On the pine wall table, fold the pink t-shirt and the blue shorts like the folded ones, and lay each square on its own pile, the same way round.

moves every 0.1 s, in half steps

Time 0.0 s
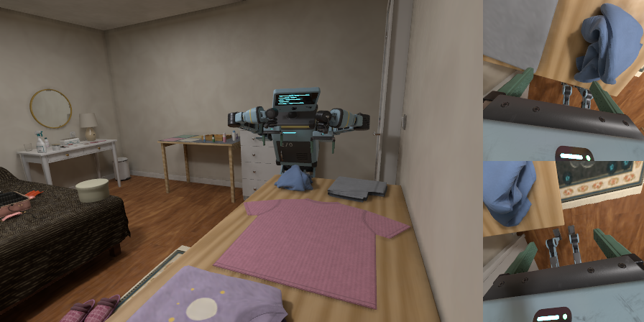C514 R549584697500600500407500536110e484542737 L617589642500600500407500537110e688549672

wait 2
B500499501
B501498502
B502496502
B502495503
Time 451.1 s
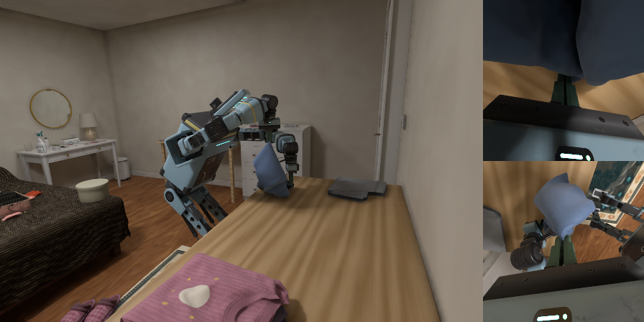C514 R533562599500598517400500501004e468537556 L565630616500600500501500600002e546565690

R482516475 L509496501498492501500
R478518472 L510496503500492500500
R475522469 L512496504500490500500
R474526465 L514496503500488500500
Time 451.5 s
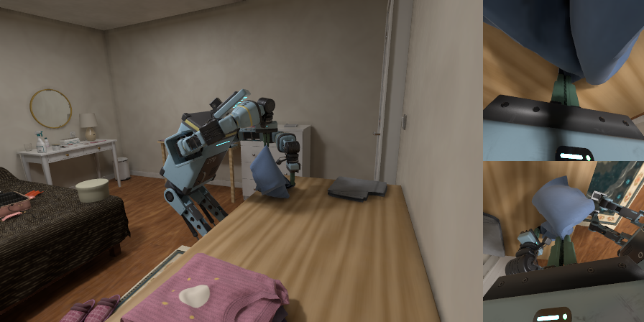C514 R528566593500598518400500501004e463540551 L567629616500600500495500600002e546565690

R472532461 L517496504500488500500
R470536460 L517496506500488500500
R469540458 L518496508500486500500
R471544458 L521494509500484500500
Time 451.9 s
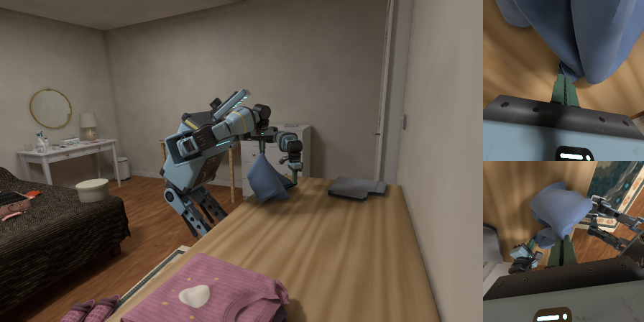C514 R522574584500598518400500501004e455546544 L571628618500600500485500599002e546565690

R471546458 L521494509500484500500
R471550458e456526474 L521496511500484500500
R473554457e457522478 L521496511500484500500
R475558458 L524494512500482500500
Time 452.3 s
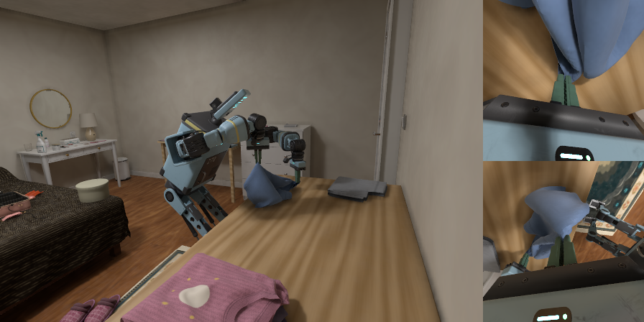C514 R516585575500598518400500501004e446552538 L576627620500600500473500596002e547565691

R475560458 L525494514499480498500
R476562460 L525494514499480498500
R477564464 L525496516500482500500
R480564465 L525496516500482500500
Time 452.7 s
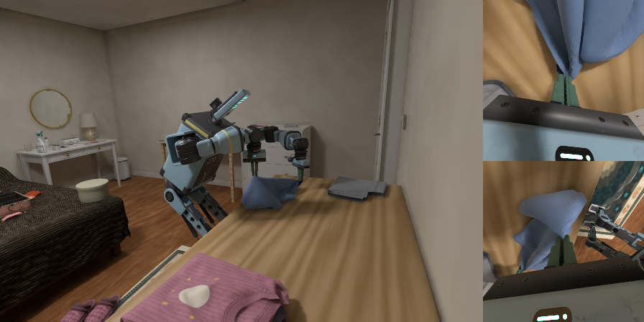C514 R511599567500598518400500501004e438559535 L581626623500600500460500592002e547565692

R483562466498500501500 L524496517500482500500
R482558470 L524496517502484499500
R484554476 L523496515502486499500
R486550475 L520498514500488500500
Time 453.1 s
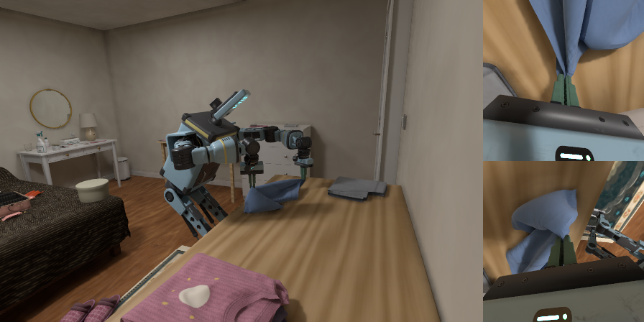C514 R508612560501598518400500501004e432564533 L586625626499600500449500586002e547565692

R490544478e481510496 L518498514499490498500
R490538480e489506498 L518498514501490497500
R493522488 L514498509
L509500507
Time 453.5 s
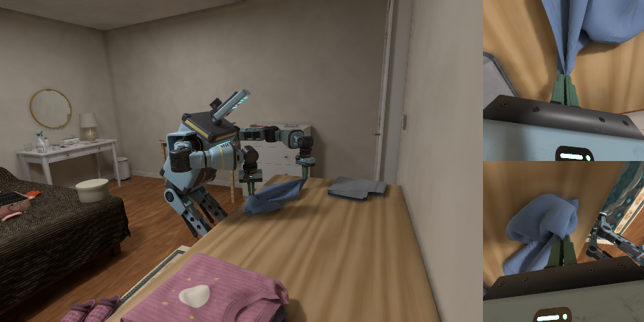C514 R507620557501598518400501501004e430566532 L588624627499600499444500583002e548565693

hold
hold
hold
R500504500
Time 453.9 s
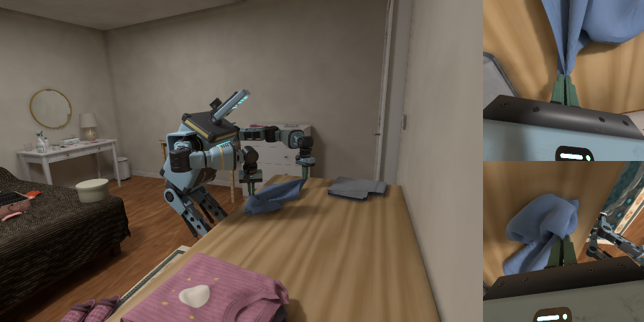C514 R507620557501598518400501501004e430566532 L588624627499600499444500583002e548565693

R505510507
R509516514
R513518517
R515516516
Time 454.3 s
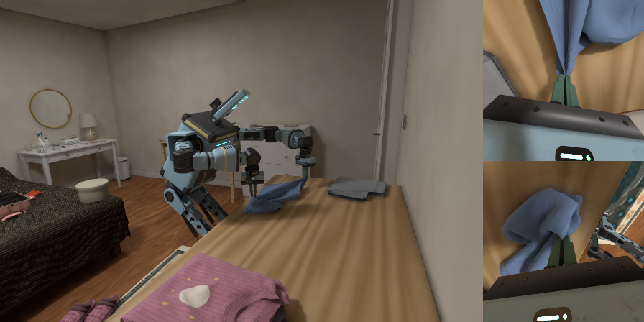C514 R509623561501598518400500501004e433567533 L588624627499600499444500583002e548565693

R512514515
R505508509
hold
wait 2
L503500501
